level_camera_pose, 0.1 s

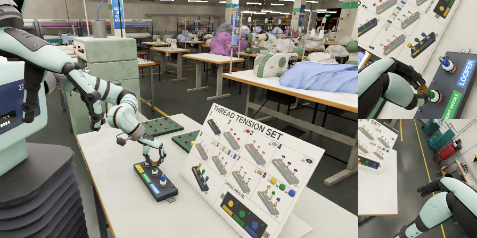R -154 112 291, 0 100 0, 99 0 -15, 81, tips 13 -10 103, 18 89 104, 3 90 105. L -91 459 739, 3 100 0, -99 3 -10, 17, tips 13 -24 105, 20 -52 105, 5 -54 105. Base. Camera 1336, 0 37 93, 100 1 0
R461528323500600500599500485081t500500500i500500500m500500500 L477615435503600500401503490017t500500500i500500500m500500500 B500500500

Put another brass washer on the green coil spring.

L477616435503600500401503490002t501493499i499504499m500503499
